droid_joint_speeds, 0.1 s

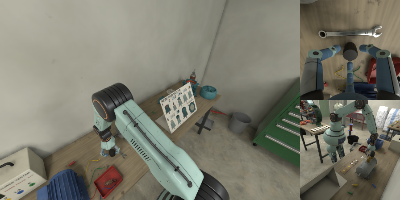R joints -6 53 96 -1 28 -145, 518 58 45, -1 0 -100, -88 47 1, 55, tips 0 -36 147, 31 18 147, -31 18 146. Torso joints 322. Base. Camera 31 151 826, 57 -54 -62, -69 -73 0

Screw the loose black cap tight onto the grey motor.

[0.00, 0.01, -0.01, 0.00, 0.00, 0.00, 0.61, 0.000, 0.000, 0.000, 0.000, 0.000, 0.000, 0.000, 0.000, 0.000, 0.000, 0.000, 0.000, 0.00]
